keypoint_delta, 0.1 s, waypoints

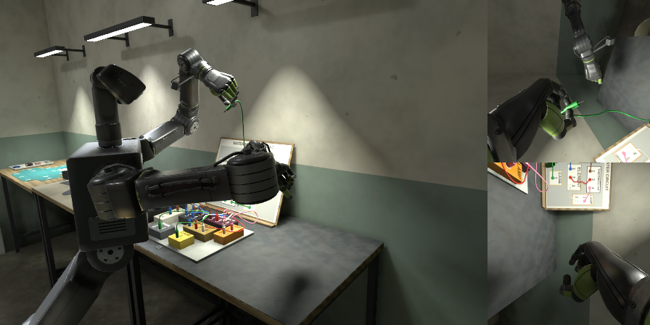R 141 327 988, 65 76 -4, 5 0 100, 12, tips 17 28 106, 17 66 108, 6 43 74, -10 40 67, -21 39 59. L -35 45 1135, 56 77 31, -48 0 88, 0, tips 18 -35 106, 20 -56 108, 7 -45 63, -10 -43 56, -22 -41 51. Base. Camera 564, -1 21 98, 100 4 0

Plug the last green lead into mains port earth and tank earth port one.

R505502496498500496499500505t500500500i500500500m500501500r500500500l500500500 L506500495497501504501501497t502492497i501511492m500501501r500500500l500500500 B499501502
